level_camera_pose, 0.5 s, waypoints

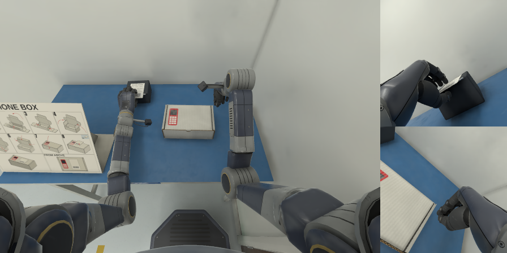R 118 498 471, 0 100 -2, -8 2 100, 0, tips 14 40 124, 22 49 125, 4 50 125, -13 51 122, -27 53 110. L -283 566 587, -6 53 85, 4 85 -53, 19, tips 15 -31 124, 21 -64 126, 4 -66 125, -13 -66 121, -27 -68 109. Base. Head 0 55. Camera 1444, 0 82 57, 100 0 0
R529624368500600498492502600000t500500500i500500500m500500500r500500500l500500500 L429642397494553585504585447019t500500500i500500500m500500500r500500500l500500500 B500500500 E500500

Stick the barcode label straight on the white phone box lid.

Rt500503499i500501500m499499500 L429642397494553585504585447003t500493501i500510500m500509500r500510500l500510500
